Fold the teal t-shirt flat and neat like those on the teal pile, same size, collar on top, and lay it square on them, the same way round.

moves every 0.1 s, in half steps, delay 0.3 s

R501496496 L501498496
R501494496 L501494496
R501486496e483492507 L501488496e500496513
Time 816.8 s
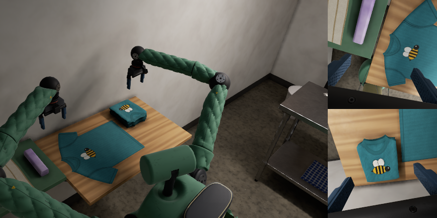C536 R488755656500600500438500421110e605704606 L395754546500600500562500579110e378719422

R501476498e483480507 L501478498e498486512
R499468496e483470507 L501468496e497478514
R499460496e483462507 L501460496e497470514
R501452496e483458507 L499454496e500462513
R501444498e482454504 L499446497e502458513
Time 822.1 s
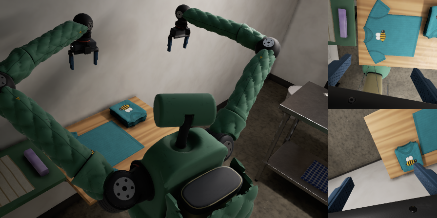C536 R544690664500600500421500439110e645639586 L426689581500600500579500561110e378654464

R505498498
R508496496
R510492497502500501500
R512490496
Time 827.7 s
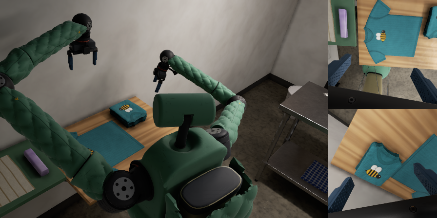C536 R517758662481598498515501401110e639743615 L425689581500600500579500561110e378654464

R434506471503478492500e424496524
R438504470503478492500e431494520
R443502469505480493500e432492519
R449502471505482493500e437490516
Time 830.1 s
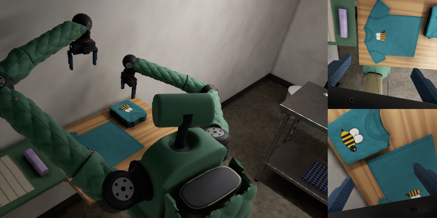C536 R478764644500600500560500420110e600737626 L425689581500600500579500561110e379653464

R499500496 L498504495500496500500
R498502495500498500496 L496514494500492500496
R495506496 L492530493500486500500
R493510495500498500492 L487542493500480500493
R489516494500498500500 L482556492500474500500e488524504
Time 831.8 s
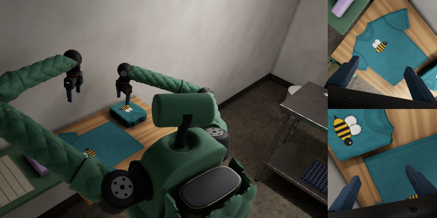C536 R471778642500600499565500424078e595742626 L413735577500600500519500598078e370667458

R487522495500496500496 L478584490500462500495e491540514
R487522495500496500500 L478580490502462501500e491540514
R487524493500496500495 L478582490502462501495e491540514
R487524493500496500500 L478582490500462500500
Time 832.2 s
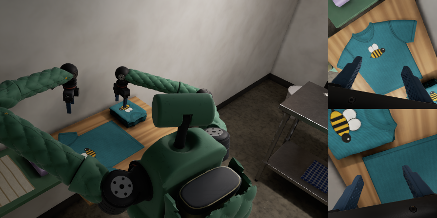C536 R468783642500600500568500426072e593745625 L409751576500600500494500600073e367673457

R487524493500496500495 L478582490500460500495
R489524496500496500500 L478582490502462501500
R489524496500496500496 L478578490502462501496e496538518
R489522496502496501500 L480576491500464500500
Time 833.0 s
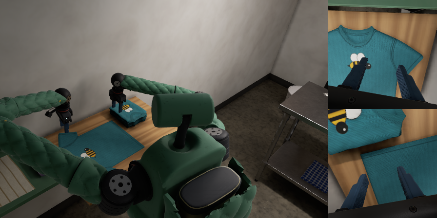C536 R463795641500600500572500431051e588750625 L399788572500600500440500580051e363686458

R497504497 L495520496500490500500
L499506497500496500500
R503498499
hold
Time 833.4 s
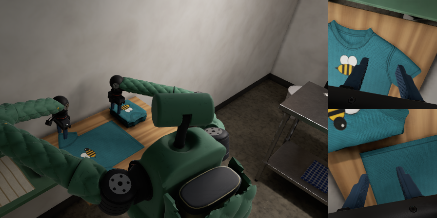C536 R461798640500600500573500432051e587750624 L396798572500600500428500569051e362692459

hold
hold
hold
L501496498
L503494497
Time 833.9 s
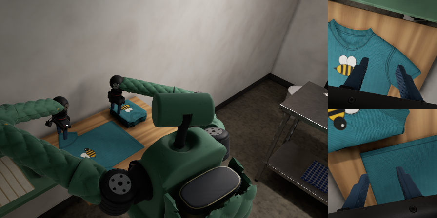C536 R461798640500600500573500432051e587750624 L396799572500600500427500569051e362692459

R503498499
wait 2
R501496498
R501502498 L501504498
R501512496 L501514496
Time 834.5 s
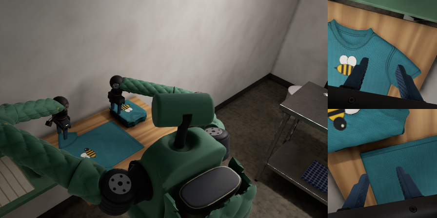C536 R461799640500600500573500432051e587751624 L396798571500600500427500569051e362692459

R503528497 L500528494
R504540495 L501540492
R506548496 L503550492e503534527
R504550495 L503552492500498500500e504530525
R506552496 L503554491
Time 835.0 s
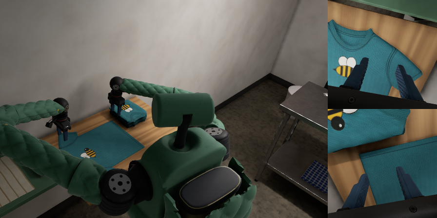C536 R461801640500600500573500432051e587752624 L396800571500600500427500569051e362694460

R506552496 L501554490
R506550496 L501552492
R505552493 L501552492
R504544495 L503546492
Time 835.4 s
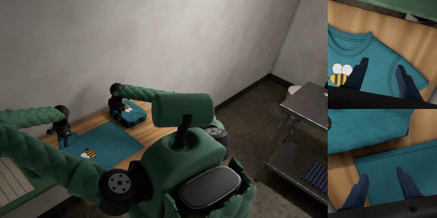C536 R462813639501600500573499432051e588757623 L396813570500600500427500568051e362699462

R503534497e487514495 L503536492
R503518497 L502520494
R501504498
hold
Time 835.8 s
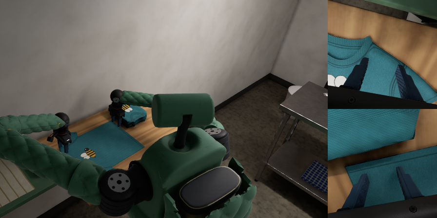C536 R463824639500600500573500431051e589762621 L397824569500600500427500568051e362705464

hold
hold
R501500498 L501500498
R501502498 L501502498
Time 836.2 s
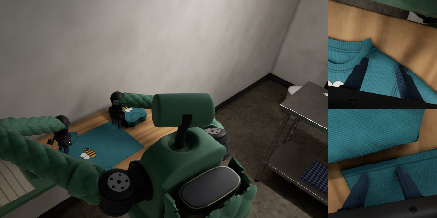C536 R463827639500600500573500432051e589762621 L397827568500600500427500568051e362707464

R501504498 L501504498
R501504498 L501504498
R501504496 L501504498
R501502498 L501504498
R501502498 L501504498
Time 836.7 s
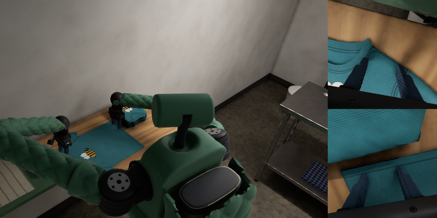C536 R463828639500600500573500432051e589762621 L397828568500600500427500568051e362707464

R501504498 L501504498
R501504498 L501504498
R501504498 L503504499
R501504498500500500497 L503504499500500500497e507508522
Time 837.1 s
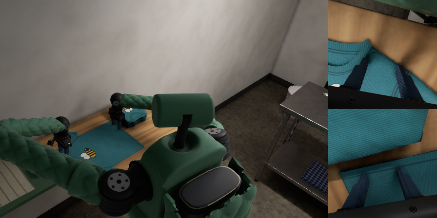C536 R463829639500600500573500432051e588763621 L397829568500600500427500568051e362708464

R501504498 L501504498500500500496e507508522
R501498498 L501498498500500500509e502516507
hold
R501498498
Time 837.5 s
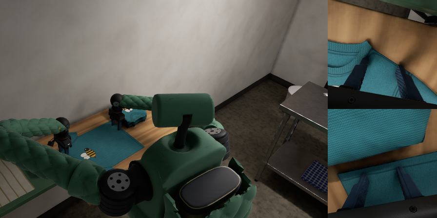C536 R463830639500600500573500431051e588763620 L397830568500600500427500568051e362708465

hold
hold
hold
R501498498500500500503
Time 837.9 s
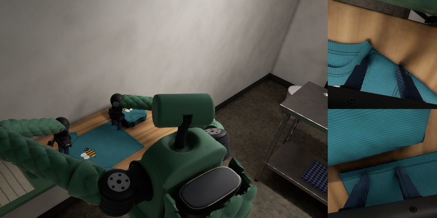C536 R463830639500600500573500431048e588764620 L397830568500600500427500568050e362709465

R501500498 L501500498
hold
R503502499
R503502499500500500497 L503502499
hold
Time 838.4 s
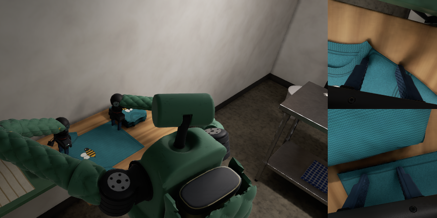C536 R463830639500600500573500431051e588764620 L397830568500600500427500568050e362709465

R501502498 L501502498
hold
R501504498500500500496 L501502498500500500495
hold
R501502498 L501502498502500501495
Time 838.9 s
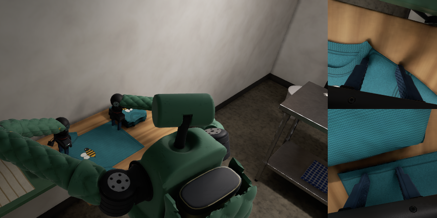C536 R463830639500600500573500432048e588764620 L397830568500600500427500568050e362709465

hold
R501502498500500500495 L501502498499500502495
hold
R503504499500500500495 L501502498500500500494
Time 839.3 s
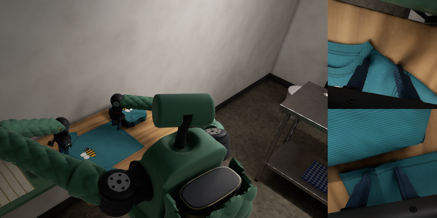C536 R463830639500600500573500432044e588764620 L397830568500600500427500568045e362709465

hold
R501502496500500500495 L501502496502500501495
hold
R501502498500500500494 L501502498500500500495
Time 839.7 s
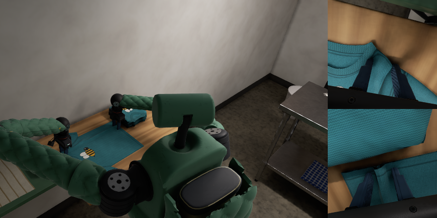C536 R463830639500600500573500432035e588764620 L397830568500600500427501568034e362709465

hold
R503502499500500500495 L501502498499500502494
hold
R501504498500500500495 L501502498500500500496
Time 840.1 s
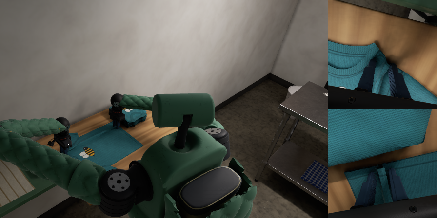C536 R463830639500600500573500432024e588764620 L397830568500600500427500568025e362709465

hold
R501502496500500500495 L499502497502500501494
hold
R503502499500500500497 L501502498500500500497
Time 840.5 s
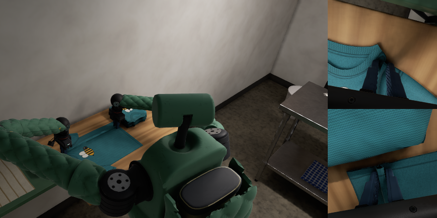C536 R463830639500600500573500432015e588764620 L397830568500600500427500568015e362709465

hold
hold
hold
R501504498
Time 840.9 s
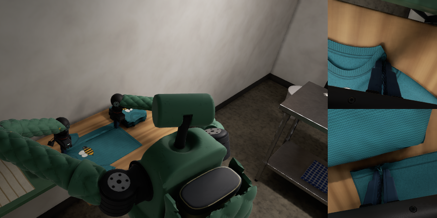C536 R463830639500600500573500432006e589764620 L397830568500600500427500568004e362709465

hold
hold
hold
R503502497
hold
hold
R501504498
hold
R501502498
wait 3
R501504498500500500495
hold
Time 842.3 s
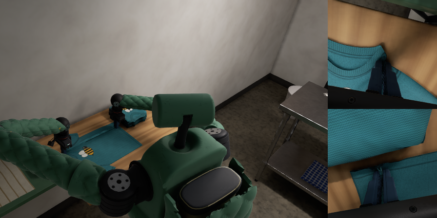C536 R463830639500600500573500432006e588764620 L397830568500600500427500568004e362709465

R501502498
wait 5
R503504497
hold
hold
R501502498
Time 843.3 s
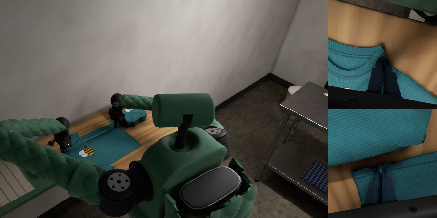C536 R463830639500600500573500432003e588764620 L397830568500600500427500568004e362709465

hold
hold
R503504497
hold
hold
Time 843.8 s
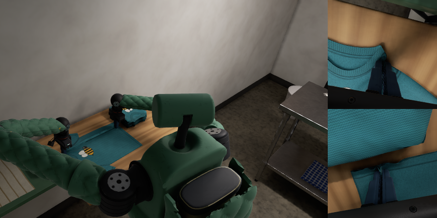C536 R463830639500600500573500432003e588764620 L397830568500600500427500568004e362709465

R501502498
hold
hold
R501504496
hold
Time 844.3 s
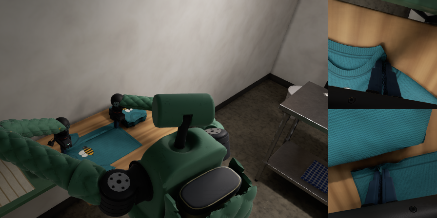C536 R463830639500600500573500432003e589764620 L397830568500600500427500568004e362709465

hold
R503502499
hold
hold
R501504496
hold
hold
R501502498
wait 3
R503504497
hold
hold
R501502498
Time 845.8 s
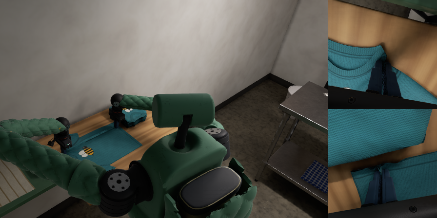C536 R463830639500600500573500432003e588764620 L397830568500600500427500568004e362709465

hold
hold
R501504498
hold
hold
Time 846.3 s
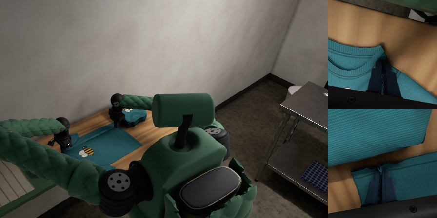C536 R463830639500600500573500432003e588764620 L397830568500600500427500568004e362709465

hold
R503496497 L501496496
R503488497 L501488496
R501474498 L501474498
R501462498 L501460498
R501454496 L501456496
R501454496 L502456494
R501456498 L501456496
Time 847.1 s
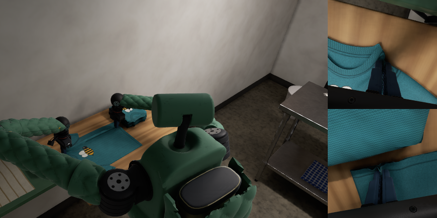C536 R463829639500600500573500432003e589763620 L397829568500600500427500568004e362708464

R503458499 L501456498
R501458498 L501458498499500502500e504482506
R501456498 L501456498
R501456498 L501456498
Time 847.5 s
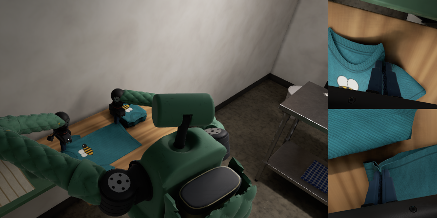C536 R463820639500600500573500432003e589760622 L397820568500600500427500568004e361704461

R501460498 L501460498
R499468497 L501468498
R501476498e484488503 L501478498
L501488496
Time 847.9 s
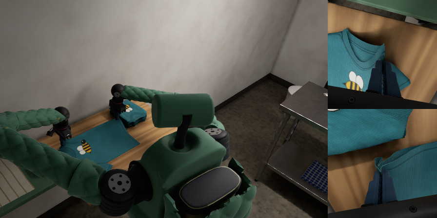C536 R464811639500600500573500431003e590757623 L397811568499600500427500568004e361699460

R501494498 L501494498
hold
L501498498
hold
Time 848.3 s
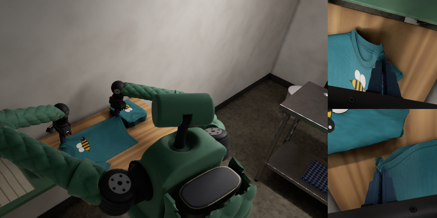C536 R463807639500600500573500431003e590754623 L397806568499600500427500568004e361696459

hold
hold
L499498496
hold
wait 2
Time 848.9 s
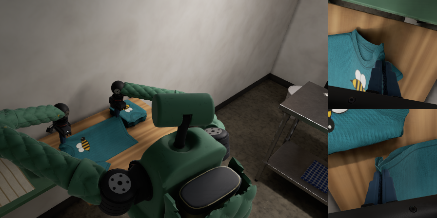C536 R463807639500600500573500431003e590754623 L397807568499600500427500568004e361697459

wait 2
R501490498503500499500 L502490501
R501482498 L502482501503500499500
R501468498 L500470500
R499458497 L499460497502500501500
R497444497501500503500 L497446497
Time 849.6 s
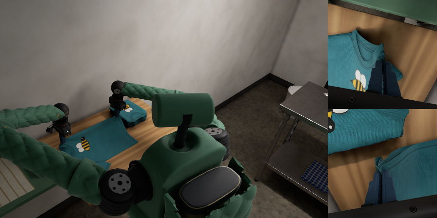C536 R463806639500600501573500431003e589754623 L397806568500600500427500568004e361696458

R497438497 L497438497501500503500e503478497
R496434499503500503500 L497434497501500503500e505472498
R494432498 L496430499503500503500
R494430500503500503500 L494432498
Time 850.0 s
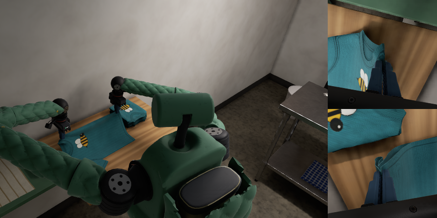C536 R463797639499600501573501431003e589751624 L396797568499600501427499568004e361693456

R494432500503500503500 L494432500503500503500
R492432499503500503500 L494432500503500503500
R492432499503500503500 L494432500503500503500e506476500
R491430501505500504500 L492432499503500503500e508472501
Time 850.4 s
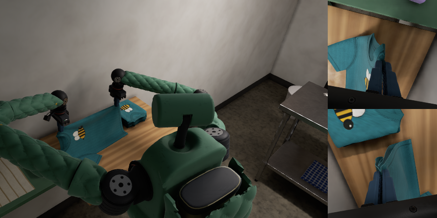C536 R462783639497600503573504431003e588746625 L395784568497600503427496568004e361686452

R490432503505500504500 L490432503504500506500e506478500
R488432504505500504500 L487432506504500506500e506484502
R484430509504500506500e471470505 L482432509504500506500e507482505
R478432514506500506500e469470504 L479432512504500506500e506482506
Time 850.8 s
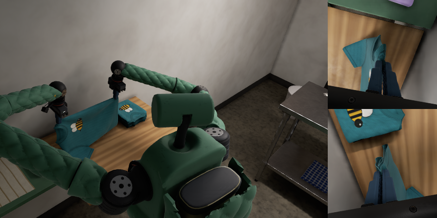C536 R459770639495600506572508432003e587741626 L393770568495600506427492568004e362680448

R476434515506500506500e465472503 L478432515506500506500e507482509
R473436518508500507500 L473434518506500506500e507484509
R472438520508500507500 L470440519506500506500e508488513
R471446522506500506500 L471448522506500506500e507492517
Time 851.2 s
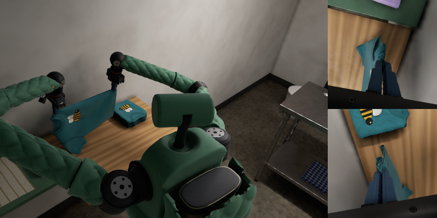C536 R455756642491599509572513432003e583734627 L389756571491599509428487568004e363674445

R469454523506500506500 L468452525508500507500e507494522
R465460528508500507500 L465458528506500506500e508496526
R464466530506500506500 L465466528506500506500
R467472529504500506500 L467472529504500506500
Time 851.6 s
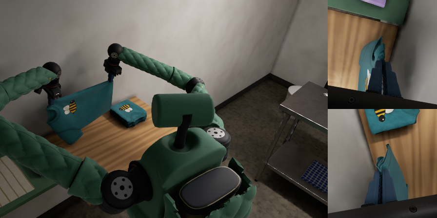C536 R449745646487598513571519432003e578728628 L383745575486598513428481567004e365670444

R468476525504500506500 L470478525504500506500
R479484518505500504500 L477486517
R488488511 L488490511503500503500
R495494502 L495492502
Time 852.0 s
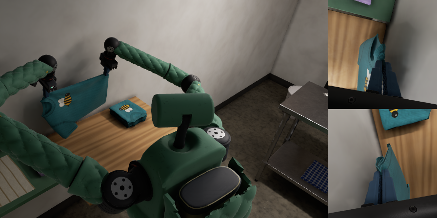C536 R441739652483597517571524433003e571725628 L375738582483597517429476566004e366668446

hold
L503496499
hold
hold
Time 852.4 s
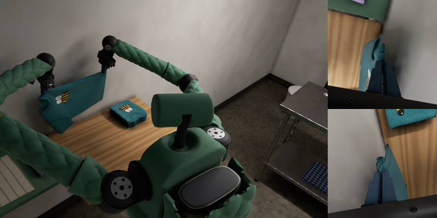C536 R438737655482597518570526434003e568723627 L372737584481596518430474566004e366668448

hold
hold
L503496499
hold
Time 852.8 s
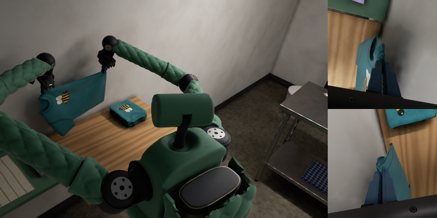C536 R438737655482597518570526434003e568724627 L372737584481596518430474566004e366668448

hold
hold
hold
R507498498501498503500 L507500498
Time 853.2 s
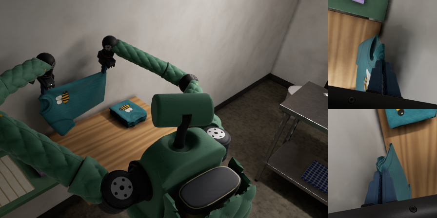C536 R438737655482597518570526434003e568724627 L372737584481596518430474566004e366668448

R512500496 L510502495
R518506491501500503500 L515506488
R519512483501500503500 L519510483
R522516478501500503500 L522516478501500503500
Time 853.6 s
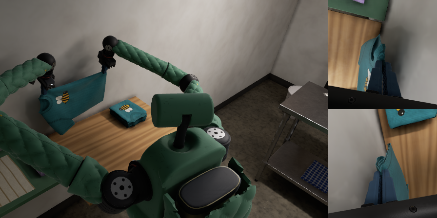C536 R439737655481596518571526434003e568724627 L373738584481596518430474566004e366668448

R528520474503500503500 L526520473503500503500e497508501
R531524471502500505500 L532524469505500504500e497506497
R535530468502500505500 L535528468505500504500
R535532466503500503500 L537532466503500503500
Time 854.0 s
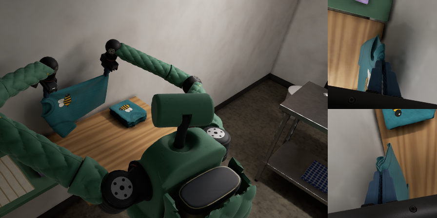C536 R443741651480596519570528434003e573726628 L376741581480596519430472566004e366669446

R535534466505500504500 L535534466503500503500
R535536468505500504500 L535536466503500503500
R535536468502500505500e537524496 L535536466503500503500
R533538465502500505500 L535538466504500506500
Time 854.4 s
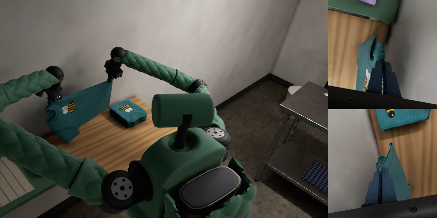C536 R449746646477595521569531435003e583731628 L383747575478595521431469565004e365669442

R535538466505500504500 L533540465504500506500e496512505
R535540468505500504500 L535540468503500503500
R534540470503500503500 L532538469503500503500
R532542469503500503500 L533540467505500504500
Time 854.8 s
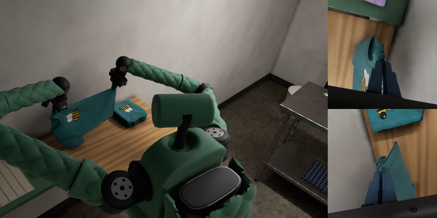C536 R456755639474594524568535436003e593736627 L390755568475594524432465564004e363672439

R531542466504500506500 L533540467505500504500
R533540467504500506500 L533540467505500504500
R532540469505500504500 L532542469502500505500e497518516
R532540469505500504500 L532540469502500505500e498516518
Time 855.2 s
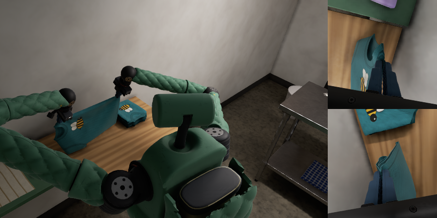C536 R464765632471592527567540437003e602740626 L397765561472592527433461563004e362674437

R532542469504500506500 L535542468504500506500e496520518
R533540467504500506500 L535540468505500504500e495524515
R533542467505498504500 L533542467505500504500e496526518
R530540468505500504500 L530540468504500506500
